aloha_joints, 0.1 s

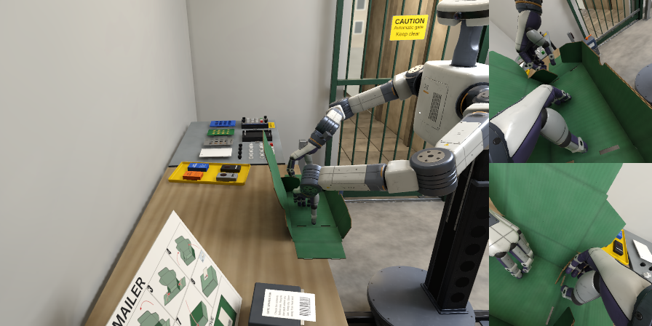R joints 60 27 -75 100 32 -70 80, 582 -7 920, 1 27 -96, 100 -4 0, 25, tips 15 27 124, 21 66 125, 4 67 125, -13 68 122, -27 70 109. L joints 70 39 -89 72 118 -58 -69, 570 156 866, -6 -3 -100, -4 100 -3, 93, tips 15 8 124, 21 -99 126, 4 -102 125, -13 -102 122, -28 -101 104. Torso joints 742. Base. Camera 787 1167 1528, 1 -91 -42, -100 0 -3
[1.221, 0.683, -1.558, 1.257, 2.055, -1.004, -1.201, 0.97, 0.015, 0.008, 0.124, 0.021, -0.099, 0.126, 0.004, -0.102, 0.125, -0.013, -0.102, 0.122, -0.028, -0.101, 0.104, 1.039, 0.464, -1.311, 1.738, 0.552, -1.226, 1.403, 0.26, 0.015, 0.027, 0.124, 0.021, 0.066, 0.125, 0.004, 0.067, 0.125, -0.013, 0.068, 0.122, -0.027, 0.070, 0.109, 0.742, 0.000, 0.000, 0.000]

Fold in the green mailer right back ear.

[1.219, 0.676, -1.566, 1.244, 2.049, -1.010, -1.199, 0.81, 0.015, 0.006, 0.124, 0.021, -0.101, 0.126, 0.005, -0.097, 0.127, -0.013, -0.102, 0.122, -0.028, -0.101, 0.104, 1.084, 0.352, -1.368, 1.637, 0.473, -1.265, 1.423, 0.26, 0.015, 0.027, 0.124, 0.022, 0.067, 0.125, 0.004, 0.067, 0.125, -0.013, 0.068, 0.122, -0.027, 0.070, 0.109, 0.741, 0.000, 0.000, 0.000]
